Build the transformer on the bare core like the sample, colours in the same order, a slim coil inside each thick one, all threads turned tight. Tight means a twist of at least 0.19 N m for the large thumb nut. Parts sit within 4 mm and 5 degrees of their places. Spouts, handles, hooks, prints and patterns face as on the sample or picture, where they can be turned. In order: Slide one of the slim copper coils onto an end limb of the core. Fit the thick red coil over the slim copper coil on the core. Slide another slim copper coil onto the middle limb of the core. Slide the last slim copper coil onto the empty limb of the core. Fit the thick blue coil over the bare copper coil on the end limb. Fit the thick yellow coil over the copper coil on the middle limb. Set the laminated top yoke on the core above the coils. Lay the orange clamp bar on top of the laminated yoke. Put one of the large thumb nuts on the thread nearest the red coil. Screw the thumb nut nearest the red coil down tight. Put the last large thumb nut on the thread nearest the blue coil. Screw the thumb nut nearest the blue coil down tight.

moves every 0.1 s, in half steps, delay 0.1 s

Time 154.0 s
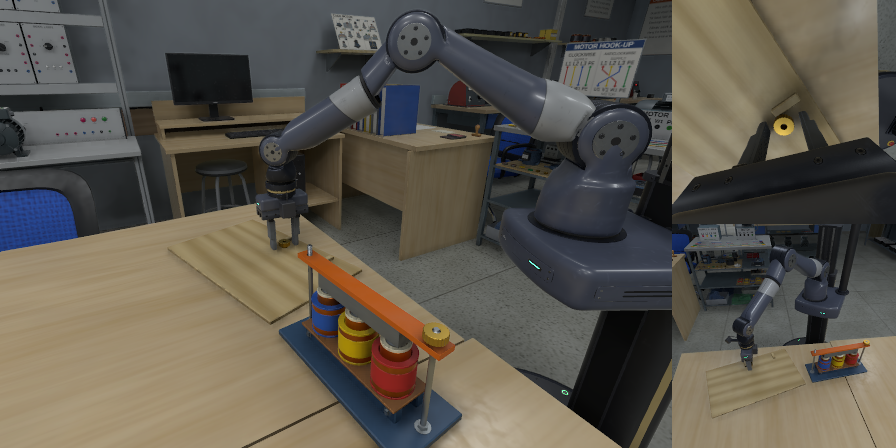C522 R472598445500600500589500546044e537488429

hold
hold
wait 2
R500498500500500500491
hold
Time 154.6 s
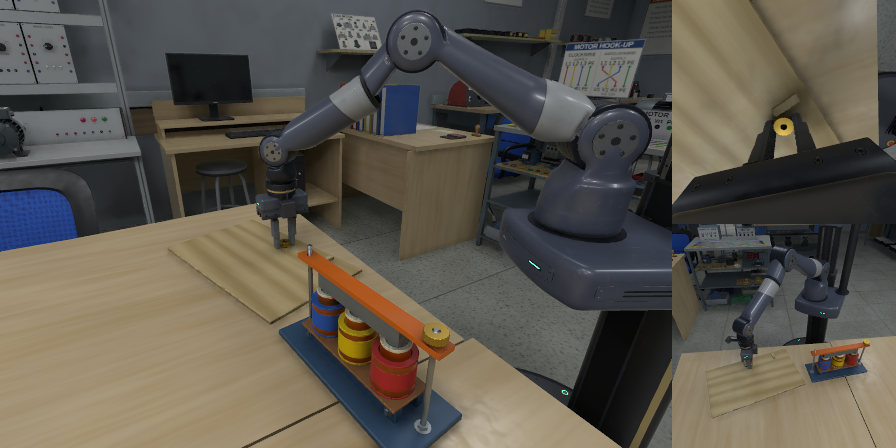C522 R472597445500600500589500546026e537488429

hold
hold
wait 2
R502484501
R503466497
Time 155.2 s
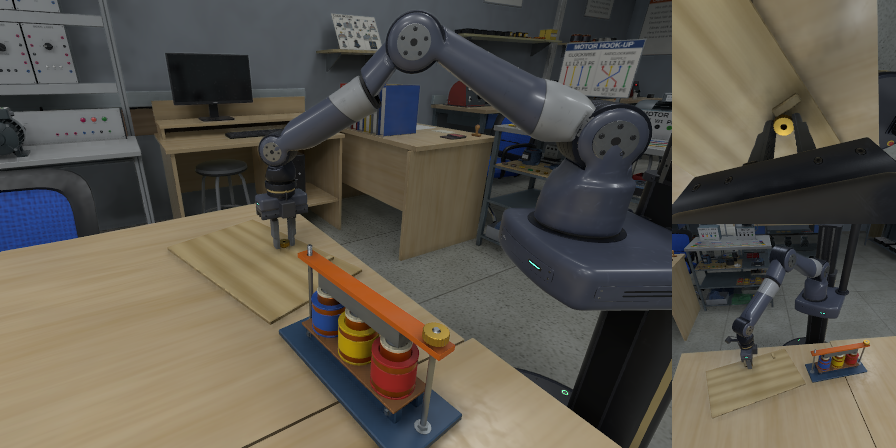C522 R472597445501600500589500546026e537488429

R508444486502494501500
R510432472500486500500
R517434453500476500500
R525446434500468500500
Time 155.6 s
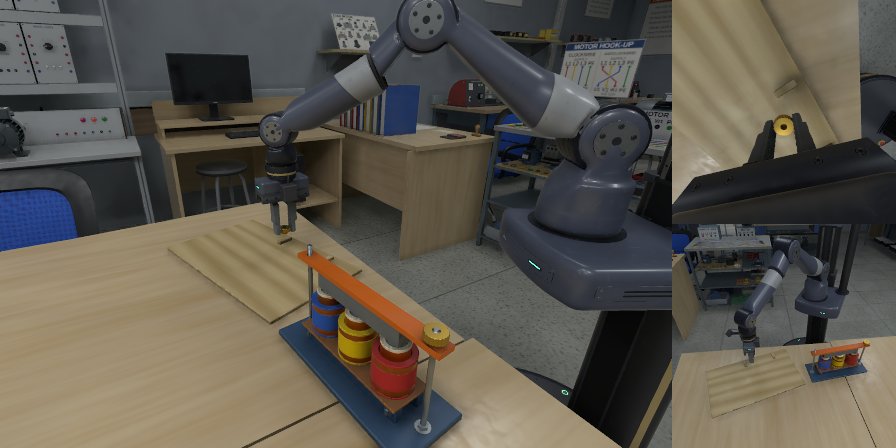C522 R473585441500600500585500552026e541480427

R528454423500464500500
R528460423498464499500
R528464423498464499500
R528464423500464500500
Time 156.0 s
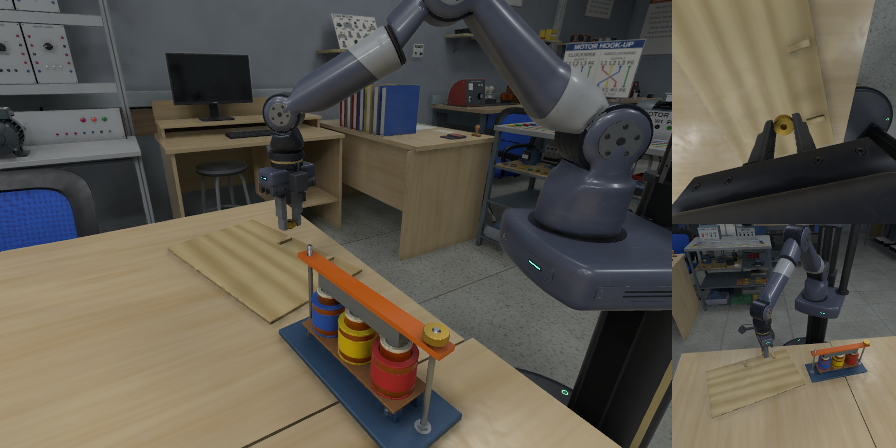C522 R479576425500600500568500573026e547470418

R531462422500462500500
R531462422498462499500
R528464423498464499500
R528464423500464500500
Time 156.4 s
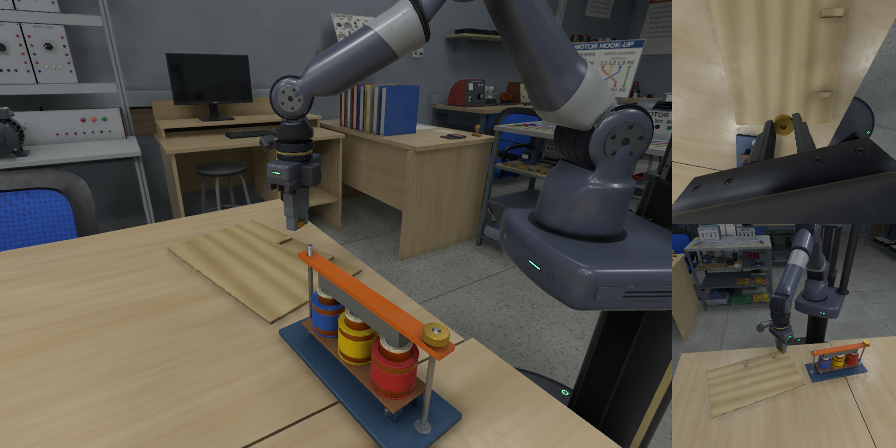C522 R485568407500600500544500590026e553462410

R531462422500462500500
R531464422498464499500
R530466424498464499500
R529468425500464500500
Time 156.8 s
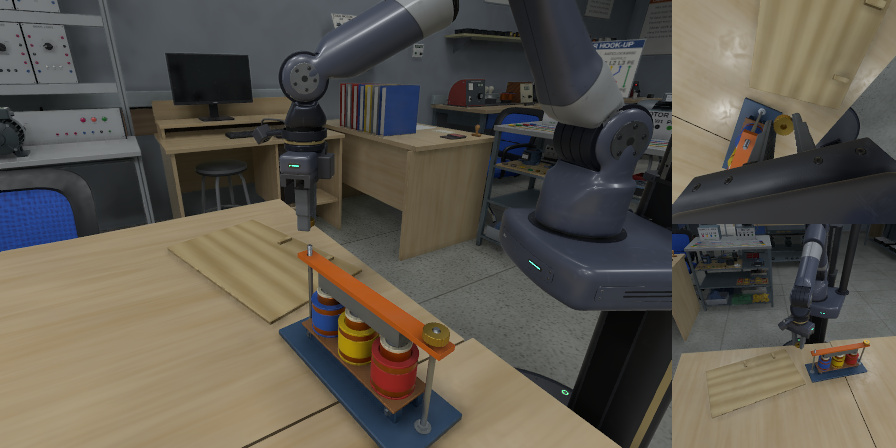C522 R491560390500600500518500598026e560456402

R527474429500468500500
R523486438498474499500
R515500461498480499500
R508510482500486500500
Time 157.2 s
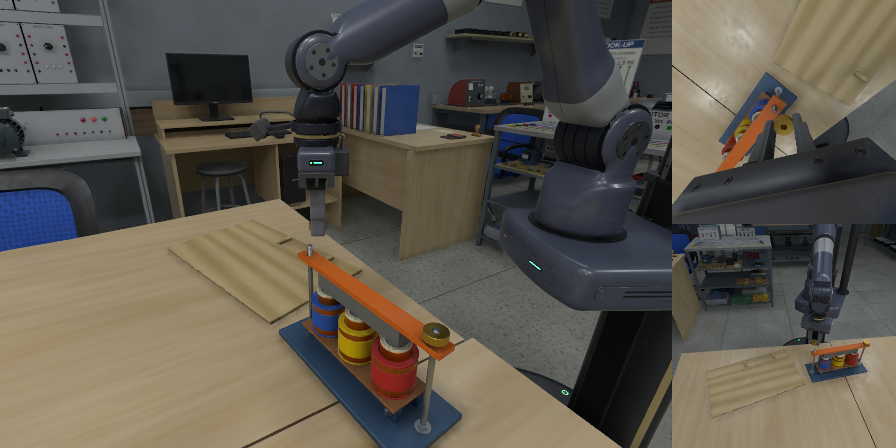C522 R496556375501600500495500600026e565453396

R502510495
hold
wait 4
R503498503
hold
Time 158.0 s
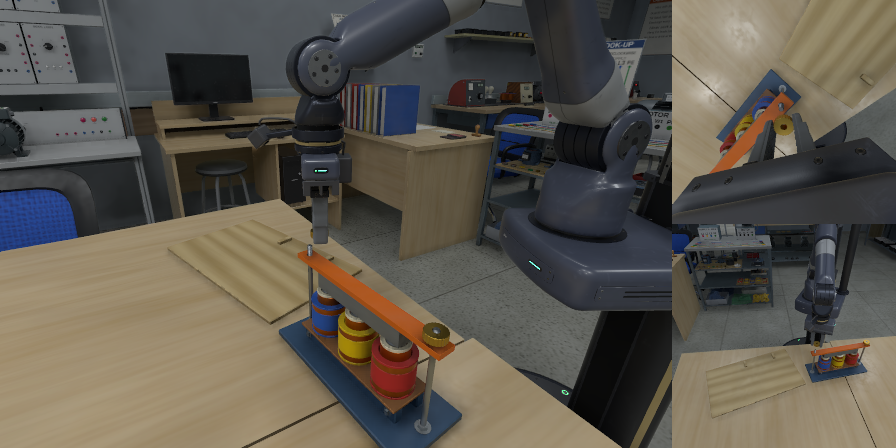C522 R496558374501600500491500600026e564454394

R501498503
hold
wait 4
R493502501500496500500
R483504499500494500500
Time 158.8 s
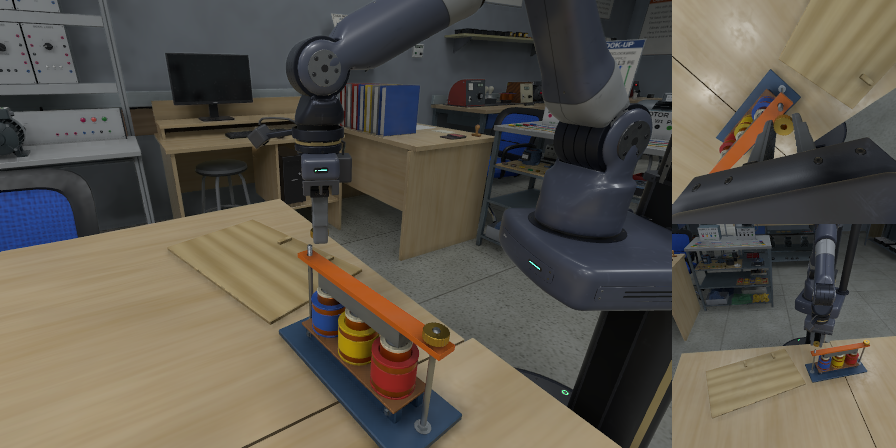C522 R496558374501600500491500600026e564454394

R483506499500496500500
R489506500500498500500
R494506499
R499508502
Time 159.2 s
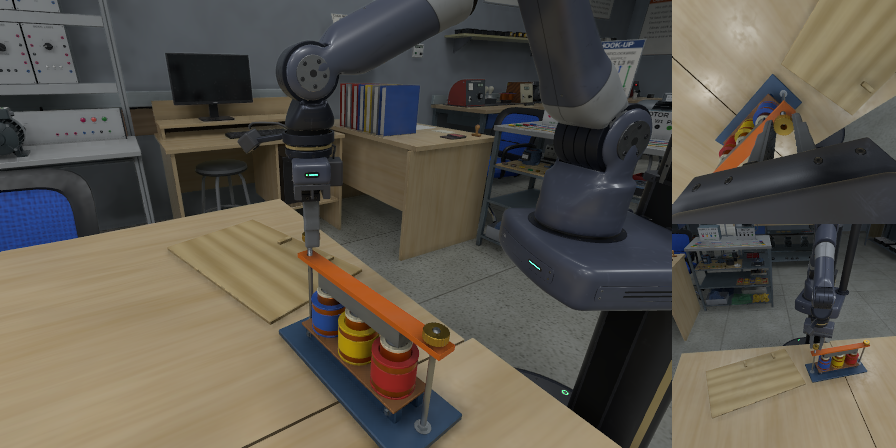C522 R493560374501600500488500599026e561456394

R501508503
R502508501
hold
hold
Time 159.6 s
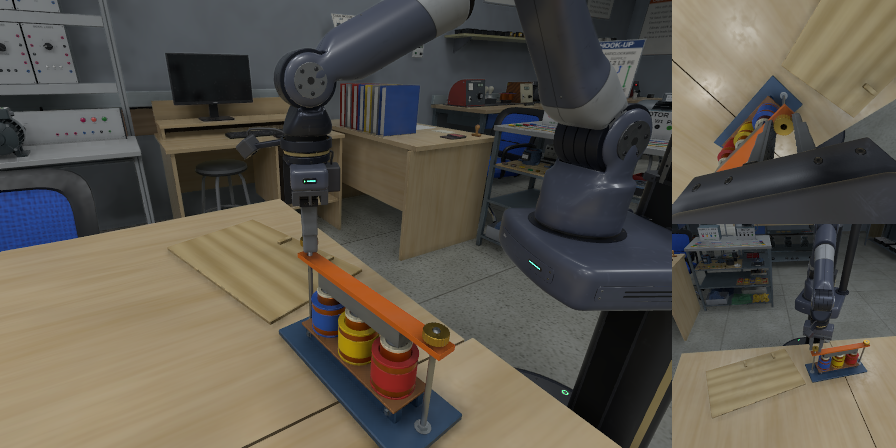C522 R492562374501600500488500599026e560458393

hold
R501502503
R501508503
R504508502
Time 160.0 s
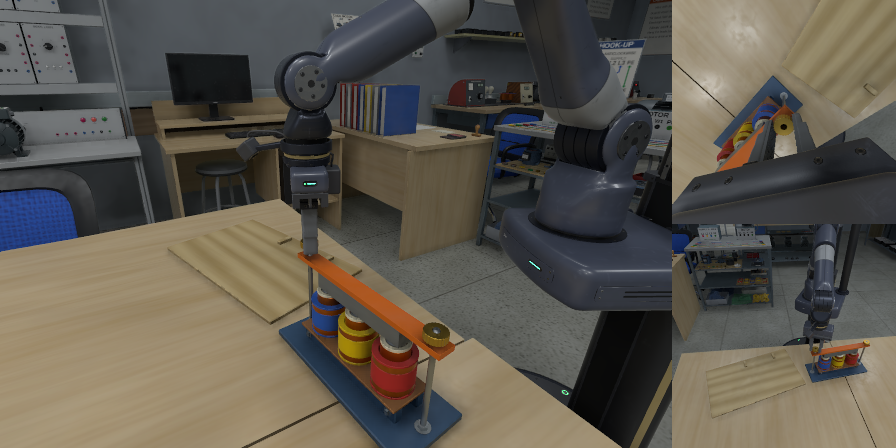C522 R492563374501600500488500599026e560458393

R504506502
R502502501
hold
hold
R502502501500530500500
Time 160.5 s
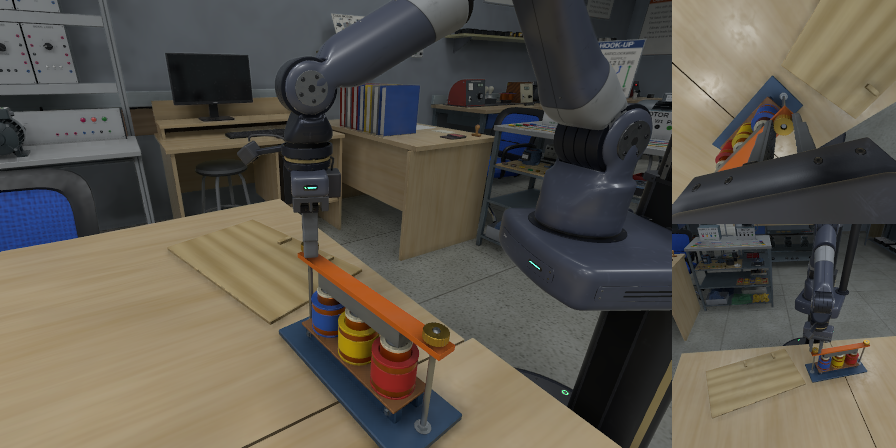C522 R492564374501600500488500599026e559458393

R502502501500562500500
R502502501500588500500
R502502501500604500500
R501502503500610500500
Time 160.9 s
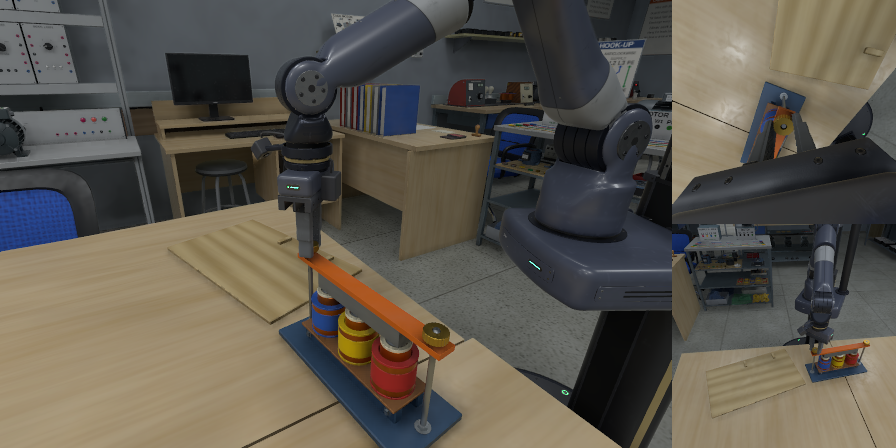C522 R492564374501600500537500593026e559458393

R501502503502612501500
R501502503502612501500
R501502503500612500500
R501502503500612500500
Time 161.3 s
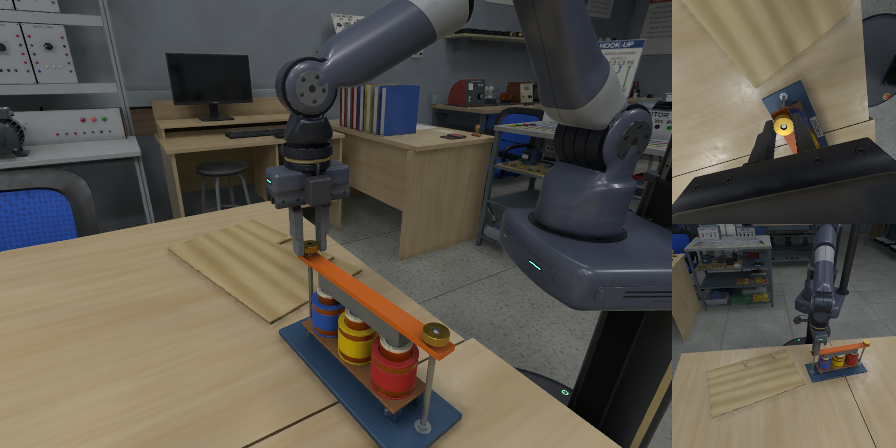C522 R492564373500600500593500536026e560458393

R503502503502612501500
R503502503502614501500
R503502503500610500500
R503502503500610500500
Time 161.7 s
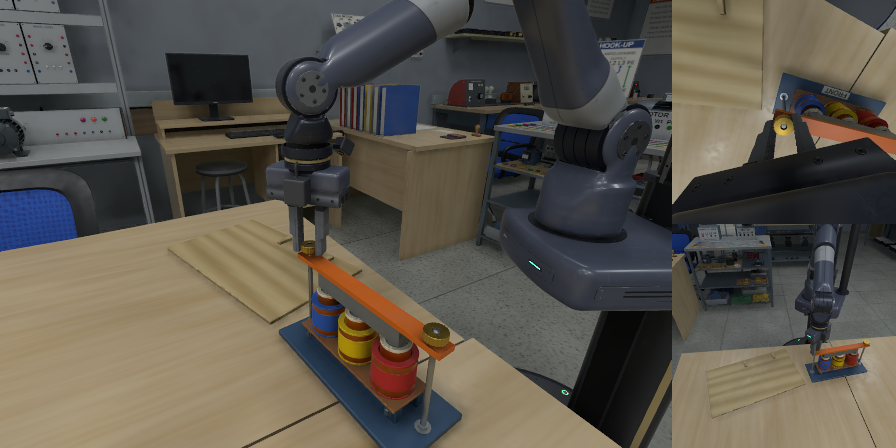C522 R492564373500600500589500454026e560458393

R504502502501612498500
R504502502500612500500
R504502502500612500500
R504502502501612498500
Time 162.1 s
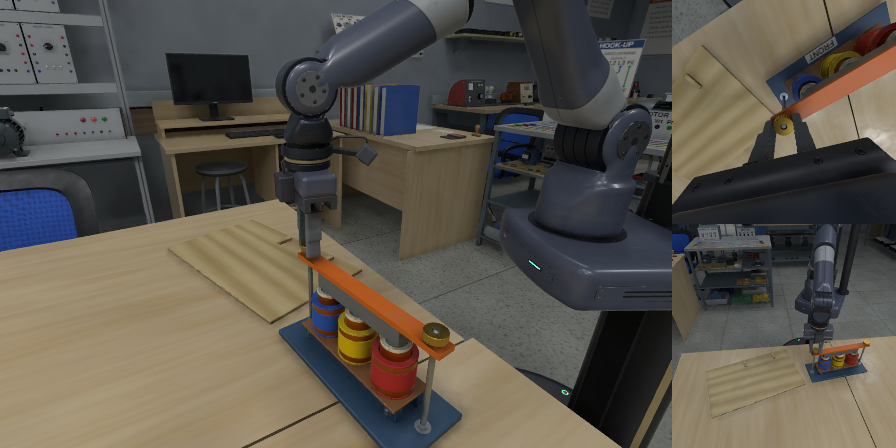C522 R492564374500600500527500404026e560458393

R504502502501612498500
R504502502500612500500
R504502502500612500500
R504502502500612500500
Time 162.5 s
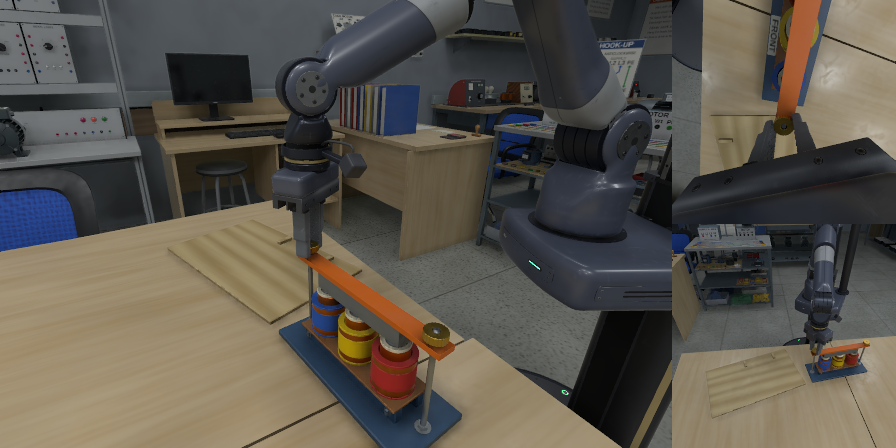C522 R492564374500600500446500416026e559458393

R504502502500612500500
R504500502500612500500
R504500500500610500500
R504500500500614500500
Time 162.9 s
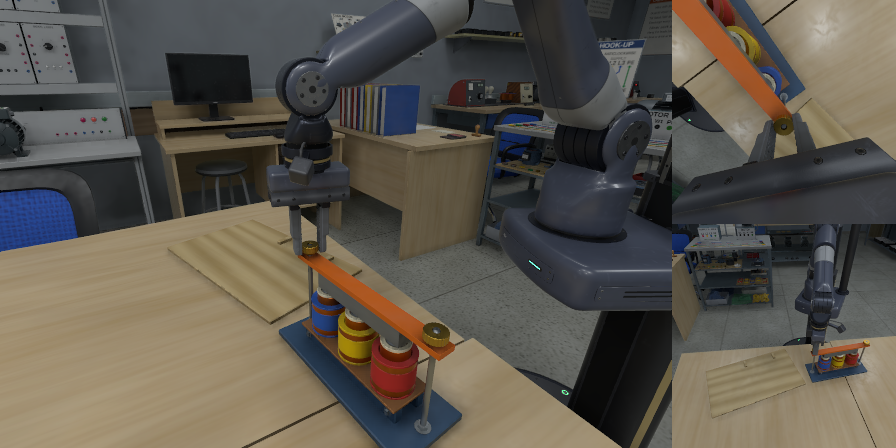C522 R492564374500600500401500483026e560458393

R503500499500612500500
R502500501500610500500
R502500501500608500500
R502500501500596500500
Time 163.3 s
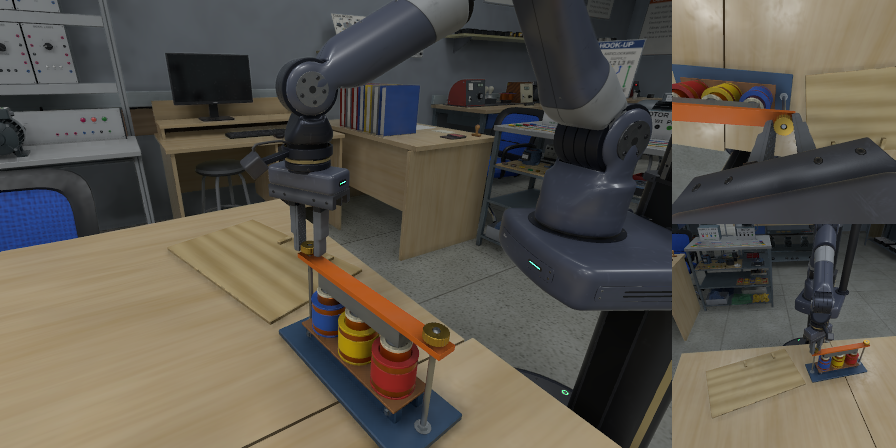C522 R492564374500600500421500562026e560458393

R502500501500576500500
R502500501500544500500
hold
R502500501500502500500
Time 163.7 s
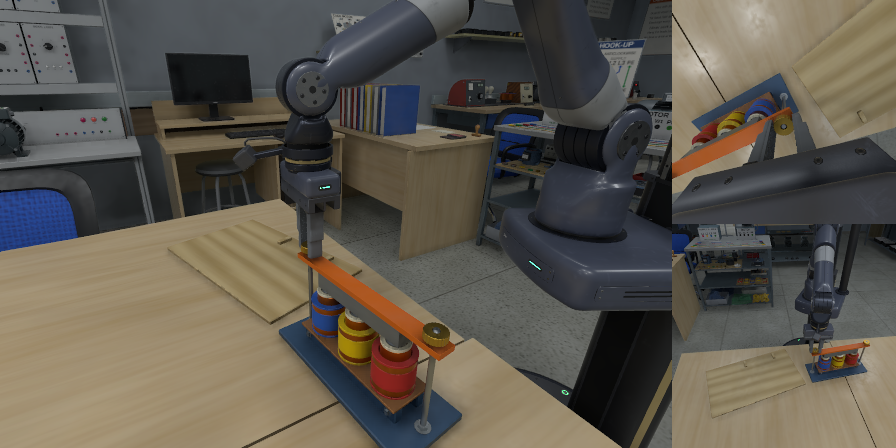C522 R492564374500600500457500590026e560458393

hold
R502500501500494500510
R502500501500470500506
R502500501500440500500
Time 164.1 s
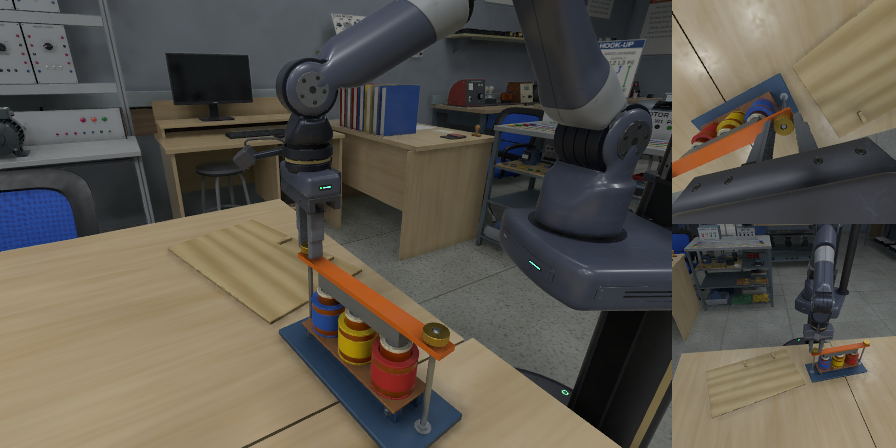C522 R492564374500600500453500588033e560458393

R502498501500414500500
R502498501500398500500
R501498503500390500500
R501498503500390500500
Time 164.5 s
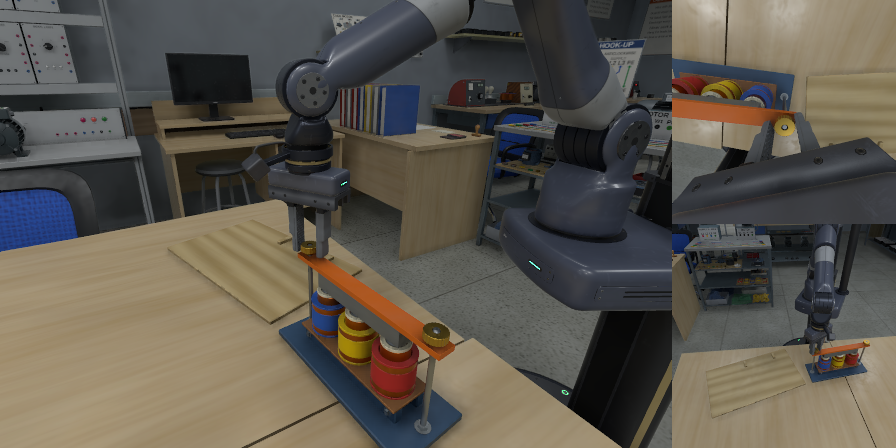C522 R492564373500600501408500540032e559458393

R501498503498390499500
R502498501498390499500
R502498501500388500500
R502498501500390500500
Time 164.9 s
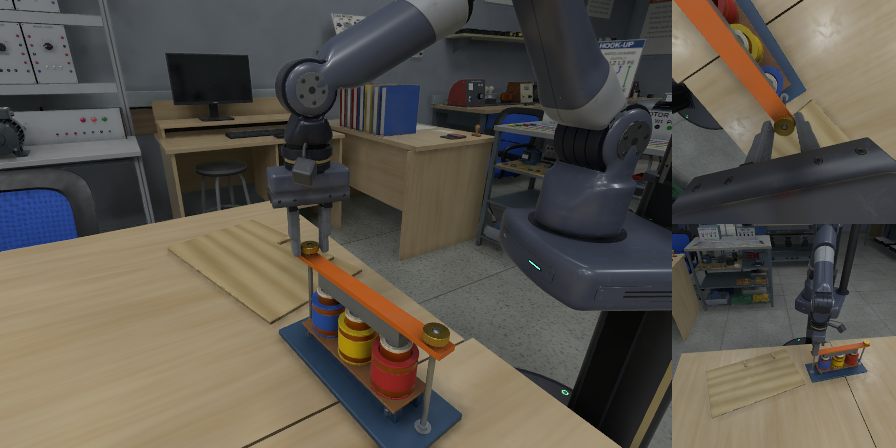C522 R492564374501600500409501459032e559458393

R501498503500388500500
R501498503500388500500
R502498501500390500500
R502498501500390500500
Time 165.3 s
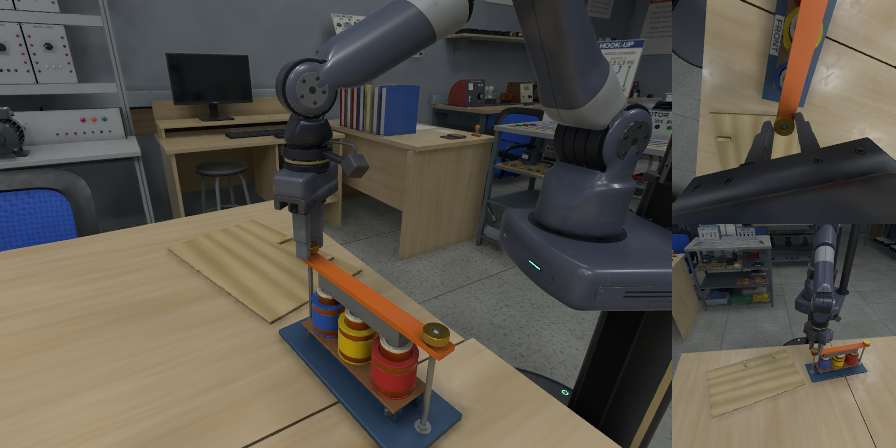C522 R492564374500600501469501405032e559458393

R502500501500390500500
R504500502500388500500
R504498502500388500500
R501496503500392500500
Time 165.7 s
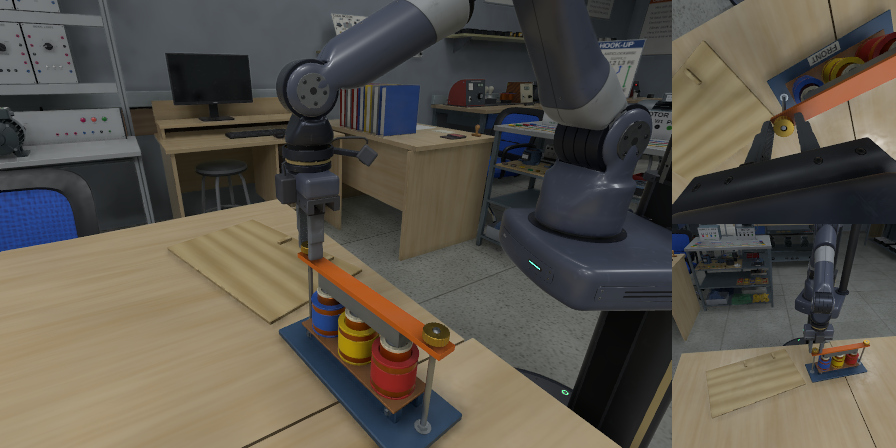C522 R493564374500600501550500413032e560458393

R501498503500388500500
R502498501501390498500
R502498501501390498500
R502498501498390499500
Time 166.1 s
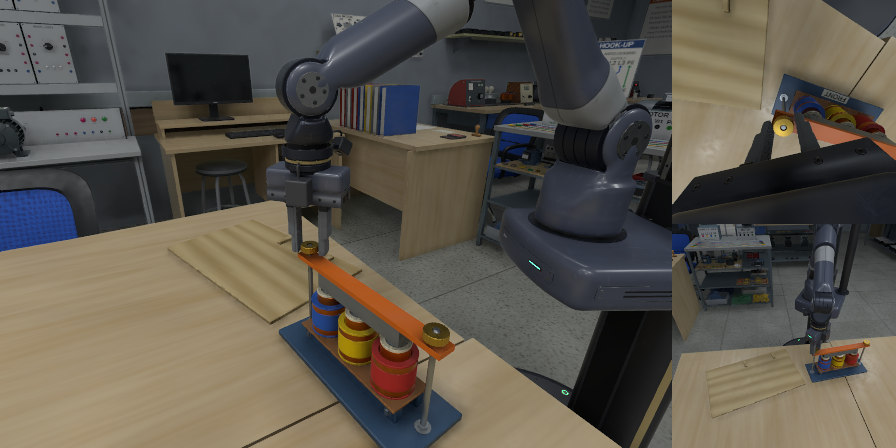C522 R492564374501600501598499478032e560458393

R501500503498388499500
R501498503500390500500
R502498501500390500500
R502498501498390499500
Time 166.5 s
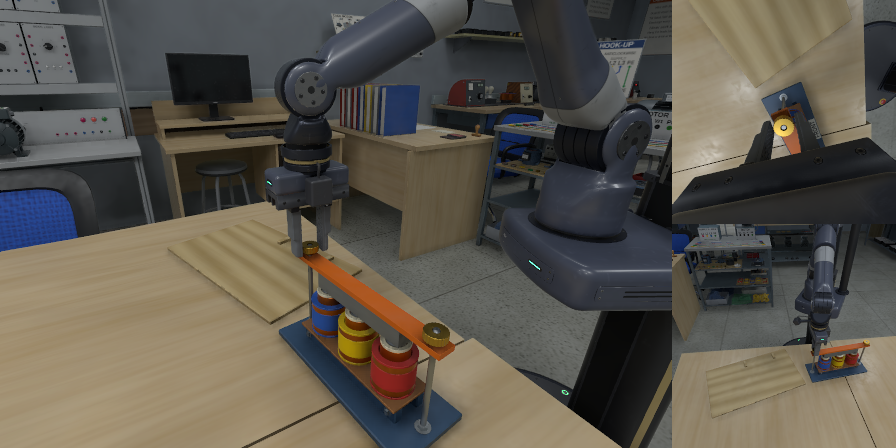C522 R492564374501600501581499558032e559458393

R502498501498390499500
R503498503499394502500
R504498502499406502500
R502498501500430500488
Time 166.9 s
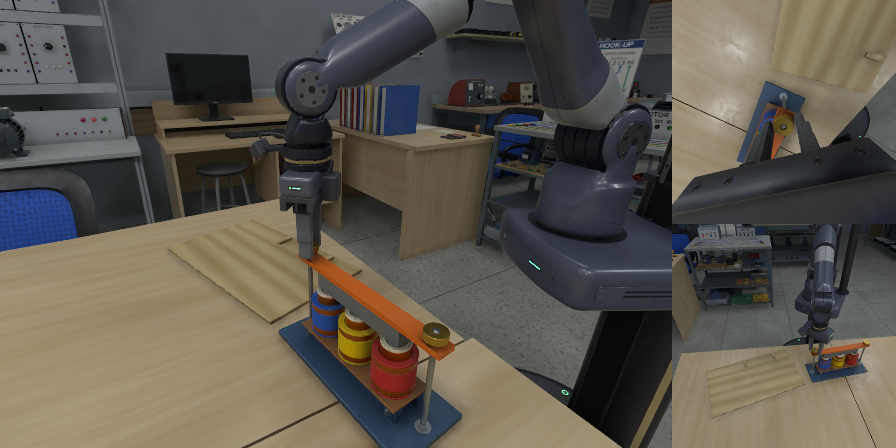C522 R493564374501600500514499599032e559458393

R500498500500486500500
R501500503500546500500
R501500503500584500500
R501500503500604500500
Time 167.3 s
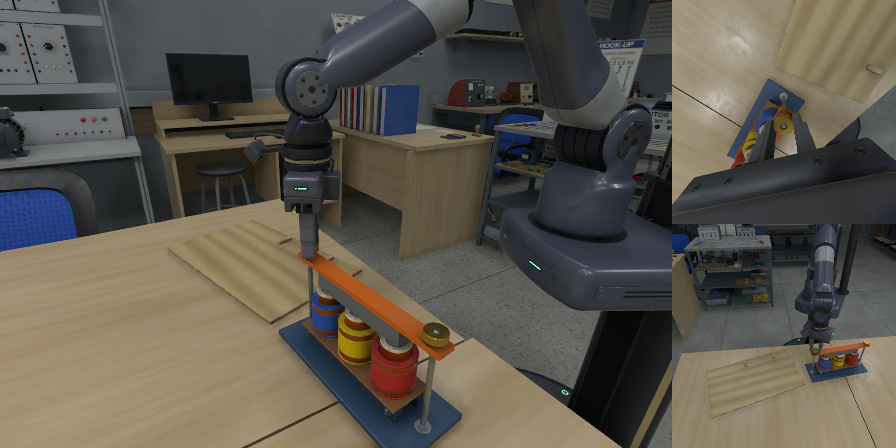C522 R492564374501600500518499598026e559458393

R501500503500610500491
R501500503500610500500
R501500503502612501500
R501500503502610501500
